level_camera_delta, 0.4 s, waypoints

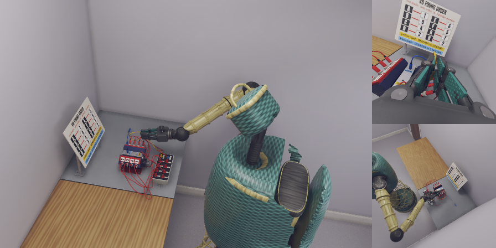R -141 1324 1444, -97 22 14, 13 -6 99, 10. Base. Camera 1534, 5 65 76, 100 -8 0

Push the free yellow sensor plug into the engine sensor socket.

R485535434497500525490 B500500500
